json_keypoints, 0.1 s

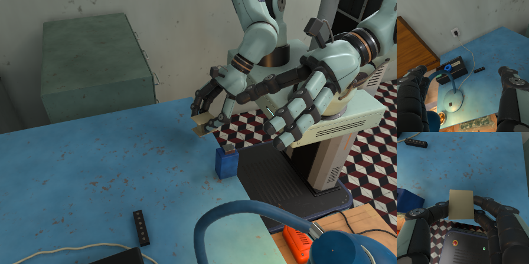R 418 131 78, 58 8 -81, 13 -99 0, 29, tips 0 -29 176, 15 29 178, -15 17 178. L 431 436 336, 88 1 -47, -16 -93 -32, 152, tips 0 92 177, 15 -91 178, -15 -91 178. Camera 675 816 676, -25 -71 -66, -95 33 0
{"right": {"points": [348.8, 121.7, 175.7, 415.2, 155.1, 78.4, 421.7, 106.3, 78.5], "thumb": [0.0, -29.0, 175.9], "index": [15.2, 28.5, 177.6], "middle": [-15.2, 17.0, 178.0]}, "left": {"points": [325.0, 435.0, 392.7, 416.8, 355.4, 308.7, 444.7, 516.4, 363.2], "thumb": [0.0, 92.1, 176.6], "index": [15.2, -90.6, 178.0], "middle": [-15.2, -90.6, 178.0]}}

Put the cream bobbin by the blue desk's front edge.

{"right": {"points": [337.4, 136.2, 161.0, 408.0, 151.6, 63.7, 407.2, 117.1, 63.8], "thumb": [0.0, -21.4, 173.9], "index": [15.2, 23.2, 176.5], "middle": [-15.2, 11.0, 175.9]}, "left": {"points": [325.1, 434.9, 392.9, 416.8, 355.1, 308.9, 444.9, 516.1, 363.4]}}
